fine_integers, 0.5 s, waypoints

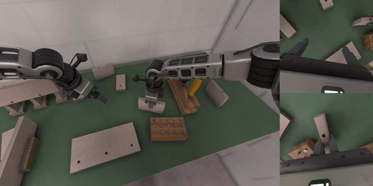R 453 -53 57, 0 0 -100, 97 -24 0, 17. L 423 192 162, 30 -18 -94, -51 -86 0, 105. Base. Head 0 50. Camera 117 1 540, 64 0 -77, 1 -100 0
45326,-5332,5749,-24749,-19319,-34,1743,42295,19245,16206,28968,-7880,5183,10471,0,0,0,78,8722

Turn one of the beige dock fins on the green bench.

45327,-5433,7015,-24744,-19273,-54,3843,38961,9256,13431,26824,-10700,6093,2188,-7,8,2,97,8720
